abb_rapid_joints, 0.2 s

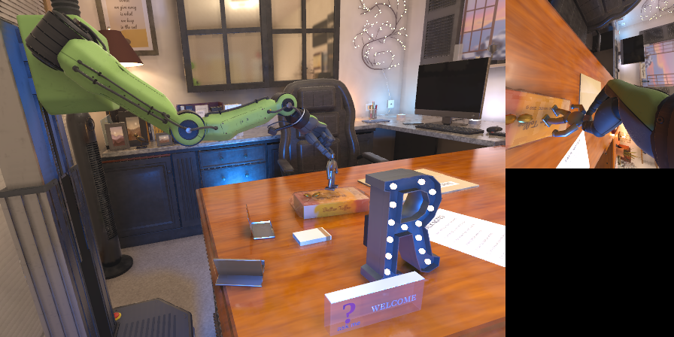R joints 45 -1 60 -55 -60, 759 -173 182, 42 -50 -76, 71 70 -7, 4, tips 15 33 124, 15 60 126, 7 45 63, -10 43 56. Torso joints 764. Camera 315 -947 397, 23 93 -28, 97 -25 -6
MoveAbsJ [44.6,-1.4,59.7,-54.9,-59.6], vmax, fine, tool0;
g_MoveTo 4.1;
Set_thumb [15.1,33.2,124.1];
Set_index [15.4,59.9,125.9];
Set_middle [6.6,44.6,62.8];
Set_ring [-10.0,42.9,56.1];
Set_torso [764.1];

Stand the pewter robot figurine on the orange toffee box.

MoveAbsJ [43.2,-1.4,59.6,-52.2,-59.2], vmax, fine, tool0;
g_MoveTo 0.0;
Set_thumb [16.5,47.2,119.8];
Set_index [18.3,43.9,120.1];
Set_middle [6.5,44.2,63.4];
